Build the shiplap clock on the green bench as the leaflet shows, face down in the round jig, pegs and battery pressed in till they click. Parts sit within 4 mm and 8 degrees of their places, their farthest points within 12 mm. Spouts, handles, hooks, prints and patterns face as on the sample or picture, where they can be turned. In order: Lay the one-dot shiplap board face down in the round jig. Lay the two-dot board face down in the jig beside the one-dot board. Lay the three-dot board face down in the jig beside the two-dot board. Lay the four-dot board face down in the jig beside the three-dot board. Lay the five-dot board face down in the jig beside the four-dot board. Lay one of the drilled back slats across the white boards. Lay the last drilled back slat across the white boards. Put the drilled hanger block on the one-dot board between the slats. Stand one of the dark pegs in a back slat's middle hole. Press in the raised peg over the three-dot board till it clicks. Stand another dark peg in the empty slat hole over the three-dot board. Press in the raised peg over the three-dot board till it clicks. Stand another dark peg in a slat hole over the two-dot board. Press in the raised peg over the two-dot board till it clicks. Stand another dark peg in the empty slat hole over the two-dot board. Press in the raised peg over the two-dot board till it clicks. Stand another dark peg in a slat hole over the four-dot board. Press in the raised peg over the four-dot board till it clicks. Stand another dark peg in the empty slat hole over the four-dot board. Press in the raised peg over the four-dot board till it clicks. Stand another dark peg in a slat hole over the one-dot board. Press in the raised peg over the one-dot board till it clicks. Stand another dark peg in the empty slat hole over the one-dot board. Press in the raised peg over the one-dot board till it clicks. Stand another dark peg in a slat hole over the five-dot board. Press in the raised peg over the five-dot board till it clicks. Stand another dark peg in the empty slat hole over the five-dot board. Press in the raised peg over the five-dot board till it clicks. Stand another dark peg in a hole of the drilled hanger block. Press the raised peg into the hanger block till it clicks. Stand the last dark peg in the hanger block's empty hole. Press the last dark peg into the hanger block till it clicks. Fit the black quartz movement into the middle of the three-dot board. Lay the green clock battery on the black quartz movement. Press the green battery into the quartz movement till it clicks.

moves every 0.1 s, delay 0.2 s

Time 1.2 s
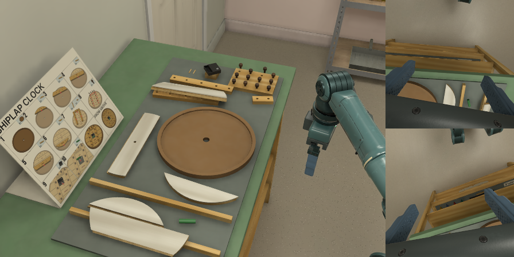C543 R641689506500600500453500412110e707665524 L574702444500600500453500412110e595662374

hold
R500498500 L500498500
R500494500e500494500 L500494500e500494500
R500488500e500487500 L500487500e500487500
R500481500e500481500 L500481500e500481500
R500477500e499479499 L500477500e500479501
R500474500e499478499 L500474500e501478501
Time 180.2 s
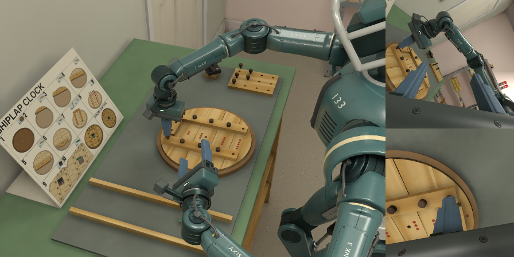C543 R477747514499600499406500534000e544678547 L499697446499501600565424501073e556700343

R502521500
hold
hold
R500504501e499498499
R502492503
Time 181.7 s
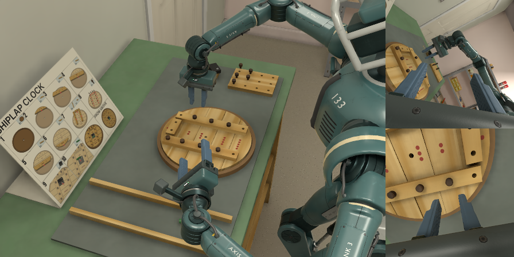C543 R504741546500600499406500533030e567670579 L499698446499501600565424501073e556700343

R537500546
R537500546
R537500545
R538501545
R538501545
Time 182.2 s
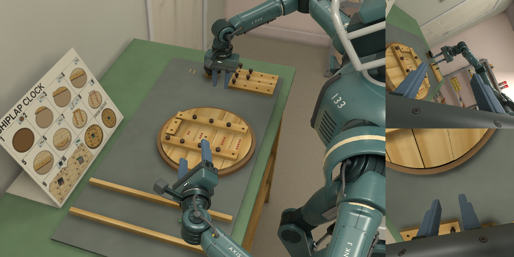C543 R524741570500600499406500533030e592671593 L499698446499501600565424501073e556700343

R537502545
R537507544
R535513542
R525522529
R515529517
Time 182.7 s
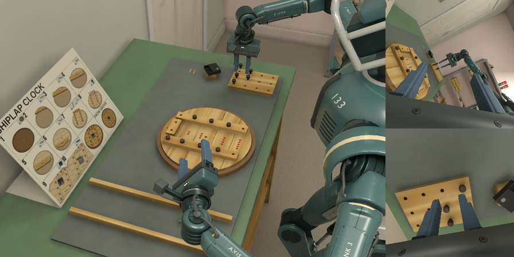C543 R544744594500600499406500533030e617675598 L499698446499501600565424501073e556700343

R506528508
R502521503
R500511500
hold
hold
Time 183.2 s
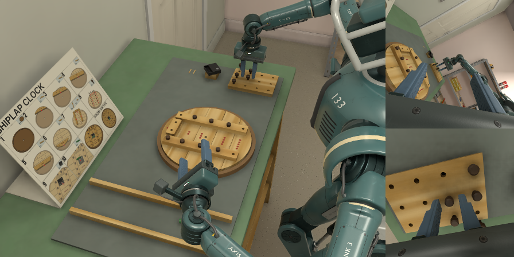C543 R550756601500600499406500533030e622678598 L499698447499501600565424501073e556700343

hold
R499500500500500500470
hold
hold
hold
hold
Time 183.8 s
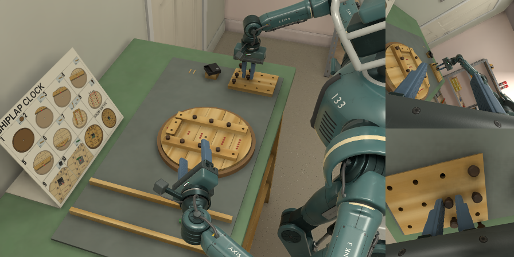C543 R550756601500600499406500533014e621678598 L499698446499501600565424501073e556700343

hold
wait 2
R500489500
R499477499
R494466494
R486462487e492491500
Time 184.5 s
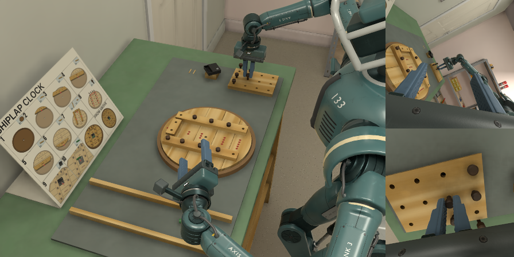C543 R550753601500600499406500533013e622678598 L499698447499501600565424501073e556700343

R473470476e476488500
R462482466e462488499
R457493460e453489496
R456497459e452490493
R456499459e451491489
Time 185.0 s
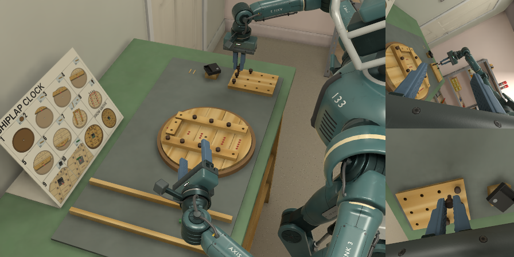C543 R534739587500600499406500533012e608672597 L499698447499501600565424501073e556700343

R456500459
R456500460
R456500459
R456500459
R457500459
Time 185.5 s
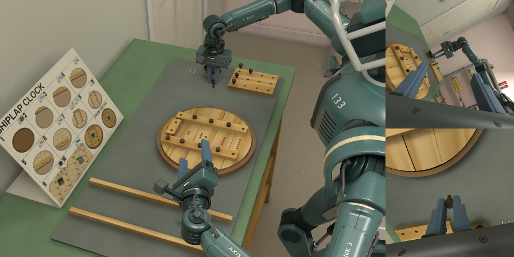C543 R513738567501600499406501533012e586669591 L499698447499501600565424501073e556700343

R458500460
R460502463e460500464
R469504472e470502470
R479505481
R490504491
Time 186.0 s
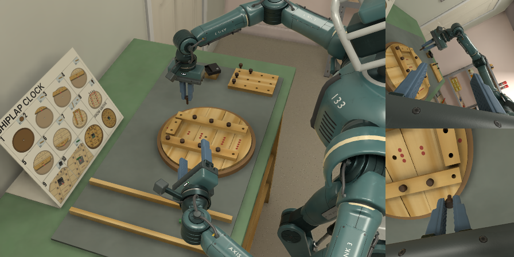C543 R491739547501600499406501533012e562670574 L499698446499501600565424501073e556700343

R497502498
hold
hold
R501506501
R501513501
R501518501
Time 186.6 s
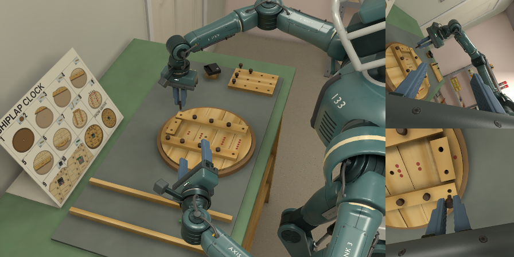C543 R487740543500600499406500533012e557671569 L499698446499501600565424501073e556700343

R500517500
R500514500
R500511500
R500509500
R500511500500500500514
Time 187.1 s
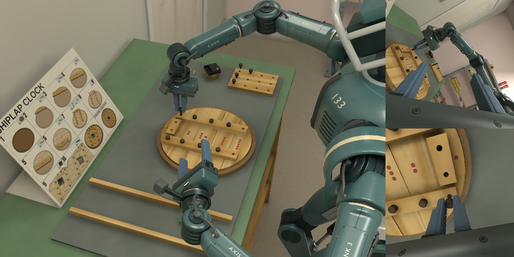C543 R488748543500600499406500533012e556675568 L499698446499501600565424501073e556700343

hold
hold
hold
R500498499
R500491500
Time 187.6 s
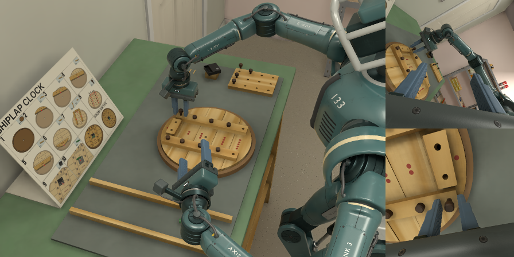C543 R487751543500600499406500534026e556677568 L499698447499501600565424501073e556700343

R500484500
R500484500
R500491500
R500497500
hold
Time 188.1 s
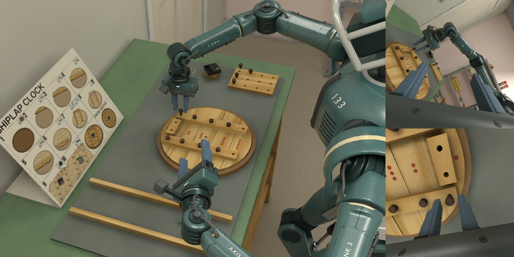C543 R488746543500600499406500533026e557674569 L499698446499501600565424501073e556700343

R500500500500500500474
hold
hold
hold
hold
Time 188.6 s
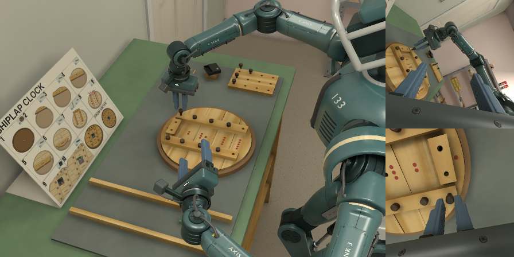C543 R488745543500600499406500534012e557674569 L499698446499501600565424501073e556700343

hold
R500501500
R500505500
R501510500
R501513500
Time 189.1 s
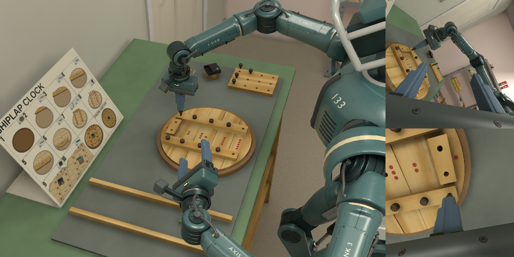C543 R488746543500600499406500534000e557674569 L499698446499501600565424501073e556700343

R501516500
R501517500
R501521500
R502522501
R502521501
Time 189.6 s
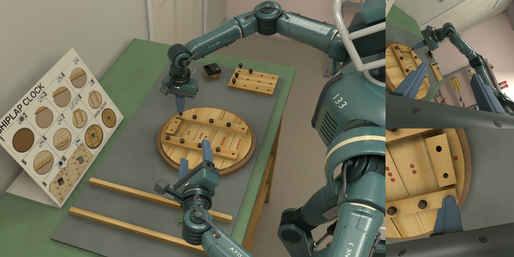C543 R487748543499600500406499534000e556676568 L499697446499500600565424501073e556700343

hold
hold
R501502501
R504490504
R515480516
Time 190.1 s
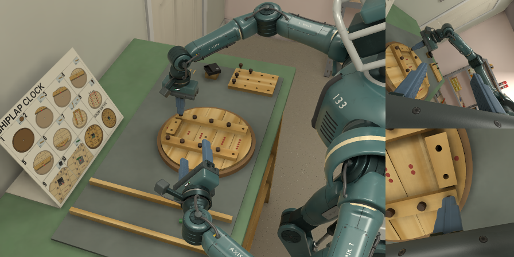C543 R488750543499600499406499534000e556677568 L499697446499500600565424501073e556700343

R529474529500500500530
R539482539e538486536
R542492544e545490536
R543498545e548496533
R544500545e549500529
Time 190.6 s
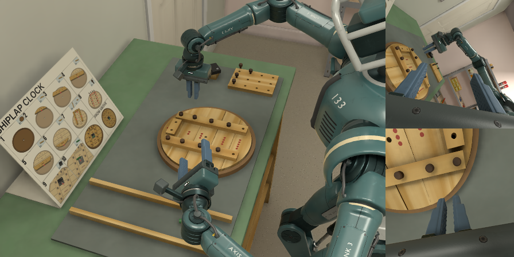C543 R500741556500600500406500533017e567671579 L499698447499501600565424501073e556700343

R544501545e548502524
R543500545e549503520
R543500544e549505516
R543500544e548506512
R543501544e547506508
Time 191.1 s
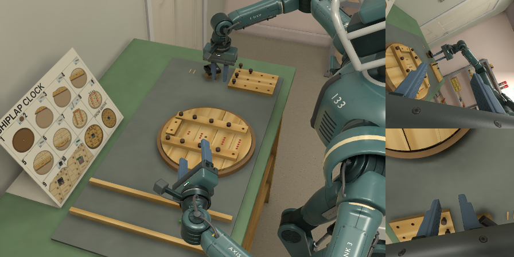C543 R524741580500600499406500533030e594671594 L499698446499501600565424501073e556700343

R543502544
R543507544
R541513542
R530522530
R517529518
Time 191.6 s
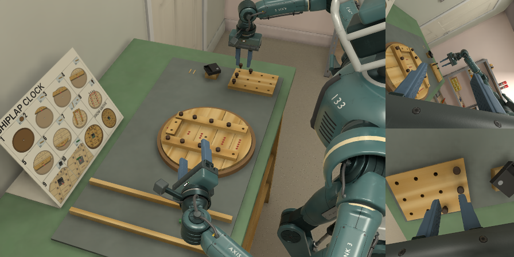C543 R547743604500600499406500533030e619675598 L499698446499501600565424501073e556700343

R507528508
R502521503
R500511500
R500504499
hold
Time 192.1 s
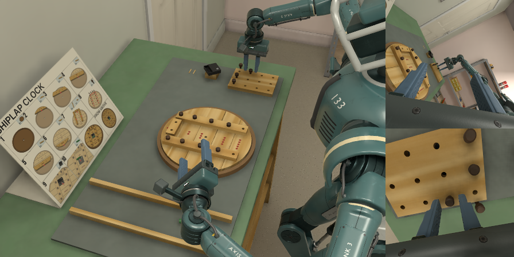C543 R553755611500600499406500533030e624678598 L499698447499501600565424501073e556700343

hold
R500500500500500500470
hold
hold
hold
hold
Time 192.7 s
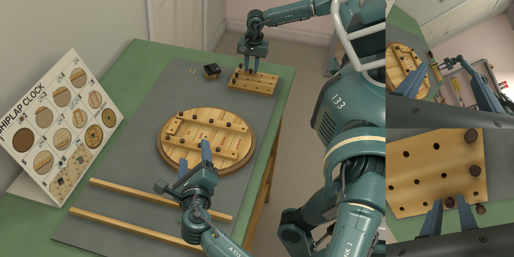C543 R553756610500600499406500533020e624678598 L499698446499501600565424501073e556700343

hold
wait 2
R500488500
R499476498
R497465489
R495462478
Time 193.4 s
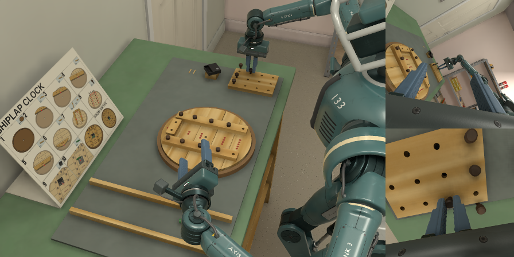C543 R553754610500600499406500533013e624678598 L499698447499501600565424501073e556700343

R491470461
R488484447
R487493440e484493500
R487498439e478491501
R487500439e471490500
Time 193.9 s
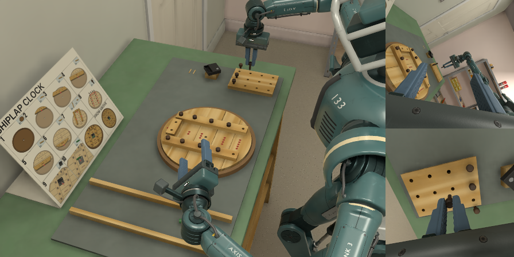C543 R550739595500600500406500533011e625677597 L499698446499501600565424501073e556700343

R487501438
R487500439
R487500438
R487500439
R487500439e449490485
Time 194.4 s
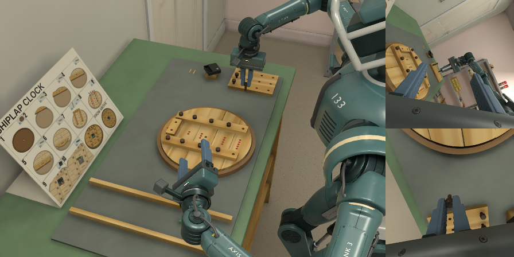C543 R543738563501600500406500533011e609672597 L499698447499501600565424501073e556700343

R487500439e447489480
R487500439e447491476
R487500440e448495470
R487500440e449497464
R487500441e453498461
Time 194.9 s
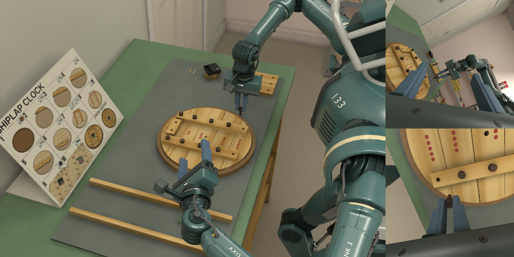C543 R536738530501600500406501533011e581667588 L499698446499501600565424501073e556700343

R488500445e459500460
R491503455e469500466
R494505470e481503478
R497504485e491503489
hold
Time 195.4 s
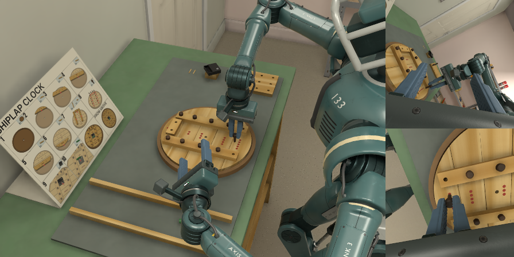C543 R530739501501600501406501533011e557666568 L499698446499501600565424501073e556700343

hold
hold
R500507501
R501514501
R501517500
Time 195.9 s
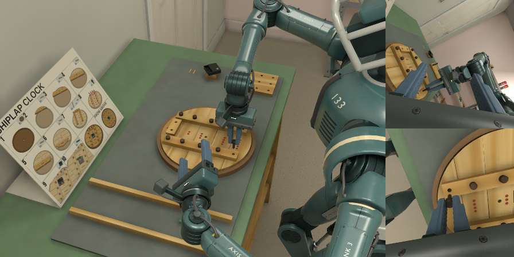C543 R529740497501600500406501534011e555667565 L499698447499501600565424501073e556700343

R501517500
R500515500
R500511500
R500510500
R500511501500500500513
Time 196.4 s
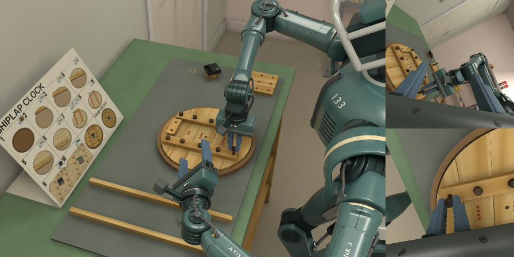C543 R530748497501600500406501533012e554671565 L499698446499501600565424501073e556700343

R500508501
hold
hold
R500498500
R500491500
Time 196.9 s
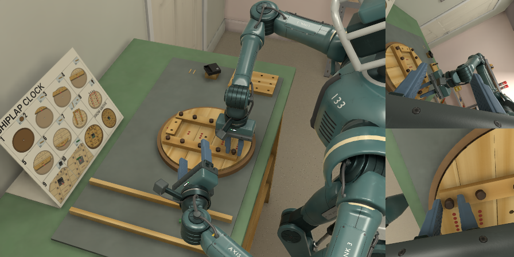C543 R530751497501600500406501533026e554673564 L499698447499501600565424501073e556700343

R499484500
R499486499
R500492500
R500497500
hold
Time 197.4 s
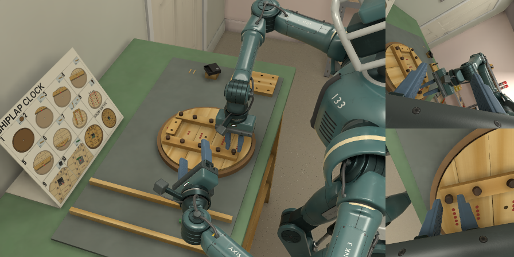C543 R529746497500600500406500533026e554671565 L499698446499501600565424501073e556700343

hold
R500500500500500500474
hold
hold
hold
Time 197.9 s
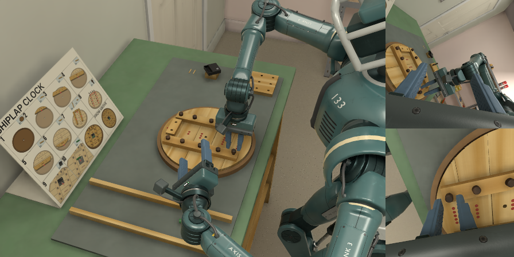C543 R529746497500600500406500533018e554670565 L499698446499501600565424501073e556700343

hold
hold
R500503500
R500508500
R501511500
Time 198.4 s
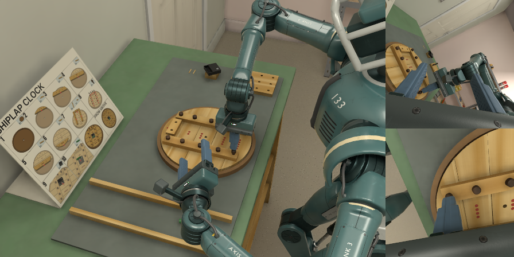C543 R529746497500600500406500533000e554670565 L499698446499501600565424501073e556700343

R500512500
R501515500
R501519500
R501519501
hold
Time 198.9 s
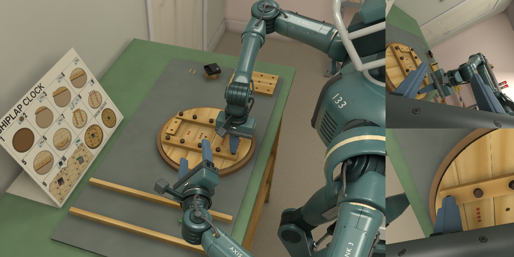C543 R529750497500600500406500533000e554672565 L499697446499501600565424501073e556700343

hold
hold
hold
R501503501
R501492504e503491503
R501481518
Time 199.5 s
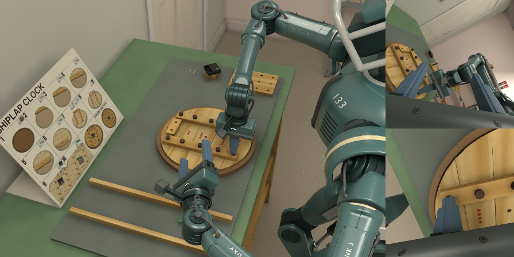C543 R529750497500600500406500533000e554673564 L499698446499501600565424501073e556700343

R502475534500500500530
R504481548
R504491556
R504498559500500500500
R504500558
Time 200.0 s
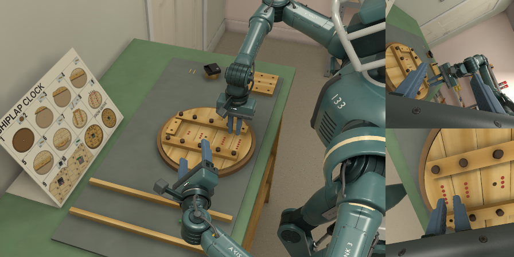C543 R531741516500600500406500533022e568668579 L499698446499501600565424501073e556700343

R504500557e542502526
R503500557e540502521
R503501558e540502518
R504501559
R504500558
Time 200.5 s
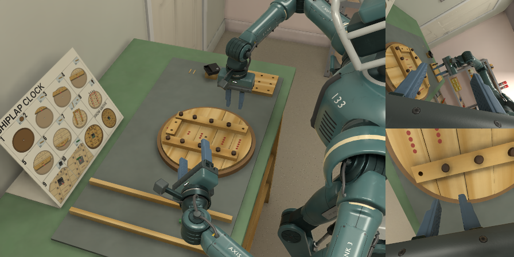C543 R533741544500600499406500533030e586669591 L499698446499501600565424501073e556700343

R504500557
R504501557
R504503558
R504508556
R504514552
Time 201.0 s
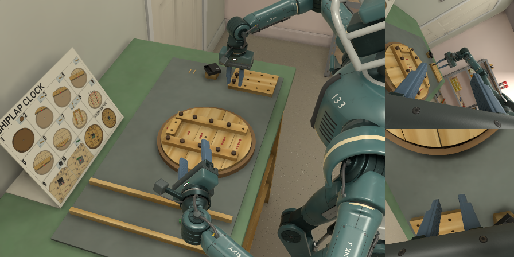C543 R535741575500600499406500533030e604672597 L499698446499501600565424501073e556700343

R503523536e502503500
R501529521
R500527508
R500520502
R500511500
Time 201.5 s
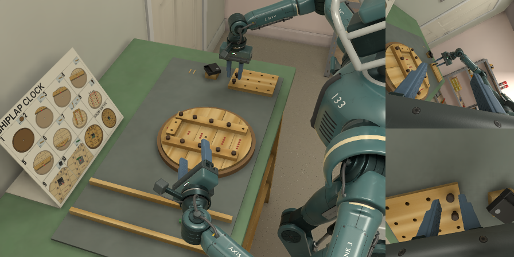C543 R536752594500600499406500533030e609675597 L499698447499501600565424501073e556700343

hold
hold
hold
R500500500500500500470
hold
hold
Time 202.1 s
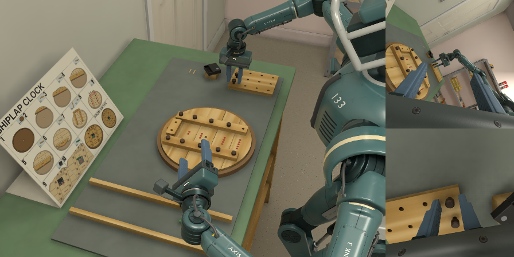C543 R536756595500600499406500533030e607676597 L499698446499501600565424501073e556700343

hold
hold
hold
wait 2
R500490500
R500478498
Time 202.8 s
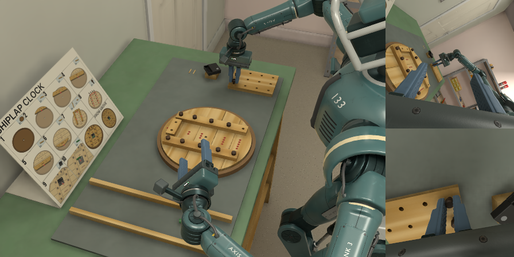C543 R536756595500600499406500533013e607676597 L499698446499501600565424501073e556700343

R499467492
R500463484
R501470467
R502481452
R502491444e489492498
